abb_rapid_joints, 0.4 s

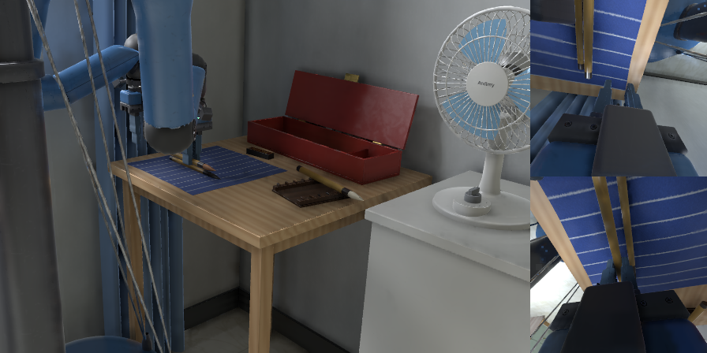R joints -47 4 105 0 -109 -42, 337 55 802, 0 0 -100, 100 -3 0, 13. L joints -9 -22 136 0 -114 -82, 279 185 837, 0 0 -100, -100 2 0, 26. Torso joints 651. Base. Camera -483 -1065 1226, 66 68 -32, 73 -68 3
T_ROB_R: MoveAbsJ [-46.5,3.8,105.4,-0.1,-109.4,-41.8], vmax, fine, tool0;
T_ROB_R: g_MoveTo 13.2;
T_ROB_L: MoveAbsJ [-8.9,-22.2,136.3,0.0,-114.2,-82.4], vmax, fine, tool0;
T_ROB_L: g_MoveTo 26.3;
Set_torso [650.7];
Set_base [0.0,0.0,0.0];

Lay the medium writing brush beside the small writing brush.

T_ROB_R: MoveAbsJ [-47.4,3.5,101.0,-0.2,-104.7,-41.5], vmax, fine, tool0;
T_ROB_R: g_MoveTo 9.6;
Set_base [-0.1,0.0,0.0];
